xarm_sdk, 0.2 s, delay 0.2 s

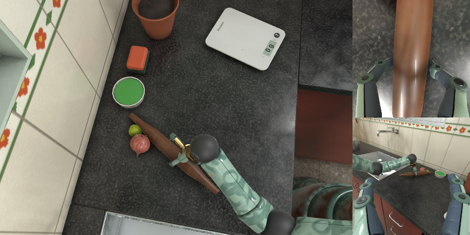R 331 -69 1179, 18 98 -7, 97 -16 17, 83, tips 0 -49 96, 0 49 97. L 482 404 877, 32 24 -92, 21 -96 -18, 33, tips 0 22 96, 0 -23 96. Camera 296 502 1733, 31 -17 -93, -57 -82 -4
right.set_servo_cartesian([330.8, -68.6, 1179.4, 112.8, -79.4, 147.3])
right.set_gripper_position(850)
right.move_thumb(0.0, -49.5, 96.4)
right.move_index(0.0, 49.0, 96.9)
left.set_servo_cartesian([482.2, 404.5, 876.9, -168.9, -21.0, 8.4])
left.set_gripper_position(342)
left.move_thumb(0.0, 21.7, 95.6)
left.move_index(0.0, -22.7, 96.4)

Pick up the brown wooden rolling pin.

right.set_servo_cartesian([330.7, -68.5, 1179.4, 112.5, -79.3, 147.7])
left.set_servo_cartesian([482.4, 427.2, 876.4, -170.9, -20.8, 14.6])
left.set_gripper_position(191)
left.move_thumb(0.0, -14.5, 72.1)
left.move_index(0.0, 23.2, 55.3)
